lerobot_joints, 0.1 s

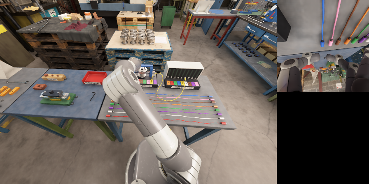R joints -62 48 -51 91 51 92 138, 542 439 59, -17 59 -79, -98 -6 17, 16, tips 0 -20 157, 30 125 157, 0 19 160, -30 125 157. Torso joints 674. Base. Camera 16 167 677, 63 9 -77, 14 -99 0
{"j1.pos": -61.6, "j2.pos": 47.6, "j3.pos": -50.6, "j4.pos": 91.5, "j5.pos": 51.0, "j6.pos": 91.6, "j7.pos": 138.2, "grip.pos": 10, "thumb_x.pos": 0.0, "thumb_y.pos": -19.9, "thumb_z.pos": 157.4, "index_x.pos": 30.3, "index_y.pos": 124.6, "index_z.pos": 157.0, "middle_x.pos": 0.0, "middle_y.pos": 19.1, "middle_z.pos": 160.1, "ring_x.pos": -30.3, "ring_y.pos": 124.7, "ring_z.pos": 156.8, "t1.pos": 673.5, "forward.pos": 0.0, "left.pos": 0.0, "turn_left.pos": 0.0}

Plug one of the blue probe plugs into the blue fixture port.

{"j1.pos": -60.8, "j2.pos": 48.1, "j3.pos": -49.4, "j4.pos": 92.3, "j5.pos": 52.2, "j6.pos": 91.4, "j7.pos": 136.2, "grip.pos": 11, "thumb_x.pos": 0.0, "thumb_y.pos": -20.2, "thumb_z.pos": 157.6, "index_x.pos": 30.3, "index_y.pos": 124.1, "index_z.pos": 157.5, "middle_x.pos": 0.0, "middle_y.pos": 18.9, "middle_z.pos": 159.9, "ring_x.pos": -30.3, "ring_y.pos": 124.8, "ring_z.pos": 156.8, "t1.pos": 673.5, "forward.pos": 0.0, "left.pos": 0.0, "turn_left.pos": 0.0}
